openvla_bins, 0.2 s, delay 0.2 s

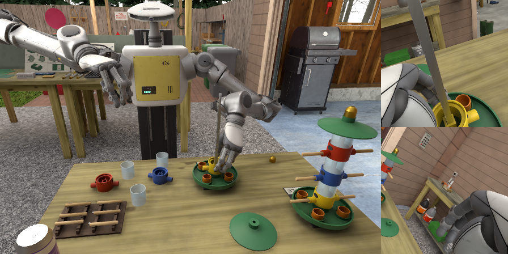R -189 -72 623, 32 94 14, 66 -11 -74, 33, tips 14 26 134, 26 75 136, 7 75 136, -11 43 72. L 93 125 797, -40 85 34, -12 -41 91, 49, tips 13 -17 134, 26 -83 136, 7 -82 135, -11 -47 60. Base. Camera 513, 1 -91 -41

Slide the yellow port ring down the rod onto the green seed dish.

122 164 124 139 144 145 44 128 133 126 127 124 127 128 124 127 128 128 127 143 118 125 128 129 128 163 128 130 128 127 124 128 128 124 128 128 130 133 128 128 128
